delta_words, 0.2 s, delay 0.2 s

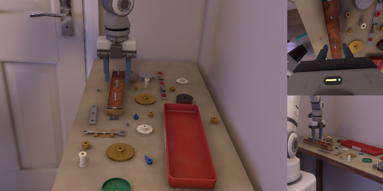R -61 387 845, 0 100 0, 100 0 0, 50. Base. Camera 444, 2 47 89, 100 -5 0

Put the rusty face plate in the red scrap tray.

R down 18 ccw 1
